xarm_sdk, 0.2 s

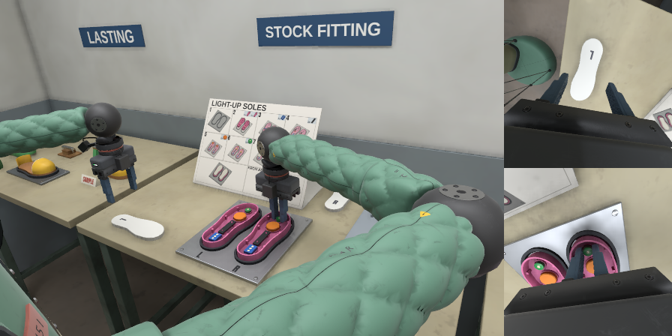R 728 235 33, 0 0 -100, 23 -97 0, 17. L 417 538 114, 0 0 -100, 92 38 0, 71. Base. Camera 191 -419 574, 52 74 -42, 79 -60 -8
right.set_servo_cartesian([727.6, 234.7, 32.8, 179.9, -0.2, 13.6])
right.set_gripper_position(130)
left.set_servo_cartesian([417.0, 537.9, 113.8, -180.0, 0.0, 112.6])
left.set_gripper_position(550)
base.move(0.0, 0.0, 0.0)

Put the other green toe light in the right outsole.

right.set_servo_cartesian([727.2, 235.0, 32.1, 180.0, -0.1, 13.6])
right.set_gripper_position(246)
left.set_servo_cartesian([416.9, 538.1, 113.8, -179.9, 0.0, 112.6])
